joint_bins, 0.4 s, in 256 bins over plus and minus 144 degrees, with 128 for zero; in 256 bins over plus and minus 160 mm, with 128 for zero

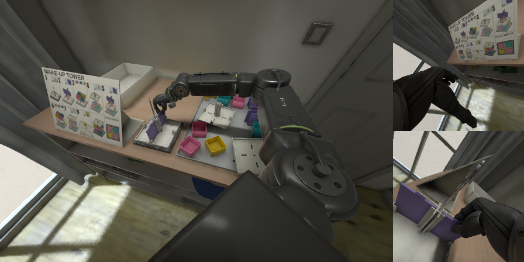R joints 88 57 -96 96 81 -36 12, 599 -208 108, 11 12 -99, 84 52 16, 2, tips 12 32 105, 19 45 106, 5 46 105, -9 36 47, -18 35 43. L joints -25 127 30 118 88 -50 57, 503 264 248, 0 0 -100, -100 0 0, 81, tips 13 10 103, 18 -89 104, 3 -90 105, -11 -90 102, -24 -88 86. Torso joints 700. Base. Head -38 49. Camera 115 -48 527, 52 -40 -75, -61 -79 0

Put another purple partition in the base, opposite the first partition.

129 128 129 128 129 127 128 48 128 121 128 128 135 128 128 134 128 128 127 130 128 127 130 128 128 128 128 128 128 128 255 128 128 128 128 128 128 128 128 128 128 128 128 128 128 128 128 128 128 128 128 128
